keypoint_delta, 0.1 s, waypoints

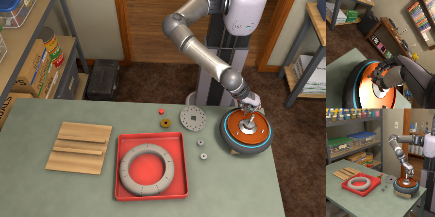R 323 842 599, 0 100 0, 99 0 -10, 17, tips 13 25 104, 21 54 105, 6 55 105, -9 36 48. Base. Camera 984, 0 81 58, 100 0 0

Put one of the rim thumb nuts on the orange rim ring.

R500507501514499500486499502t502516495i498492498m500492497r500499501
